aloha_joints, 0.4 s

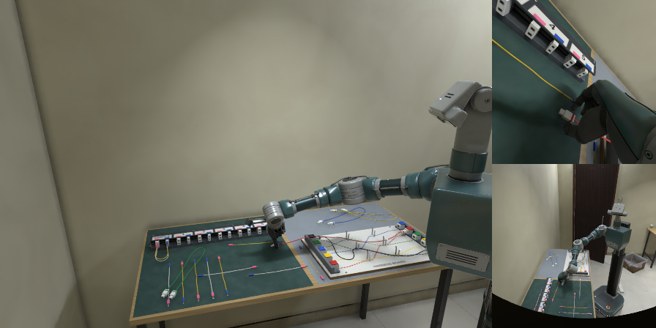R joints 72 10 -89 52 42 -93 97, 667 -104 20, -16 -11 -98, 59 -81 -1, 13, tips 15 27 124, 15 67 125, 7 43 74, -10 41 66, -21 39 60. Torso joints 697. Base. Camera 89 929 745, 55 -78 -29, -82 -57 -2
[1.257, 0.179, -1.562, 0.913, 0.740, -1.618, 1.686, 0.14, 0.015, 0.027, 0.124, 0.015, 0.067, 0.125, 0.007, 0.043, 0.074, -0.010, 0.041, 0.066, -0.021, 0.039, 0.060, 0.697, 0.000, 0.000, 0.000]

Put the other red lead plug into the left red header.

[1.250, 0.180, -1.563, 0.914, 0.733, -1.612, 1.692, 0.12, 0.015, 0.029, 0.124, 0.015, 0.065, 0.125, 0.007, 0.043, 0.074, -0.010, 0.041, 0.066, -0.021, 0.039, 0.060, 0.697, 0.000, 0.000, 0.000]
